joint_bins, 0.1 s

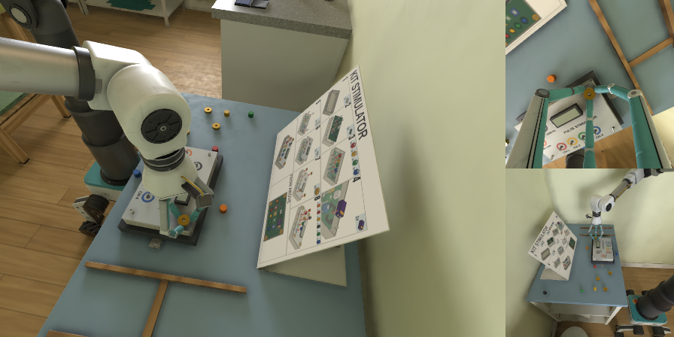R joints 72 69 -102 107 74 -65 -165, 483 -407 62, 0 0 -100, -88 -47 0, 22, tips 0 -17 200, 15 9 199, -15 8 200. Torso joints 481. Base. Camera 627 -631 557, -4 62 -78, 98 16 8

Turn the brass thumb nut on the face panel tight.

128 128 128 128 128 128 128 6 128 130 127 126 127 127 130 127 127 128 128 128 128
